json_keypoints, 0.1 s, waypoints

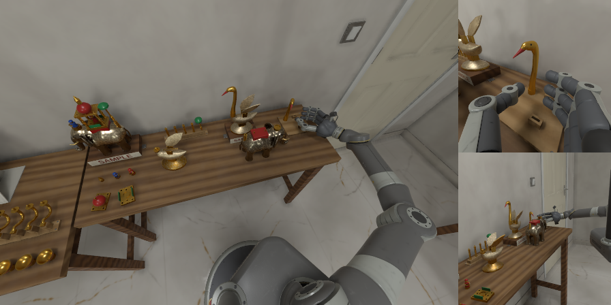R 762 383 886, 3 99 -14, 100 -3 0, 38, tips 0 -32 175, 30 29 178, 0 29 178, -30 29 178. Base. Head 43 56. Camera -8 205 1562, 41 38 -83, 68 -73 0
{"arm": {"points": [757.7, 264.5, 902.6, 733.1, 384.3, 885.7, 790.6, 382.3, 885.7], "thumb": [0.0, -31.7, 175.4], "index": [30.3, 29.3, 178.0], "middle": [0.0, 29.2, 178.2], "ring": [-30.3, 29.4, 178.1]}, "base": [0.0, 0.0, 0.000], "head": [0.751, 0.979]}

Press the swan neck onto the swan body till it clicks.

{"arm": {"points": [757.4, 264.5, 902.2, 732.7, 384.2, 885.2, 790.4, 382.2, 885.2], "thumb": [0.0, -31.8, 175.4], "index": [30.3, 29.4, 178.0], "middle": [0.0, 29.2, 178.1], "ring": [-30.3, 29.9, 178.0]}, "base": [-0.9, 0.0, 0.000]}
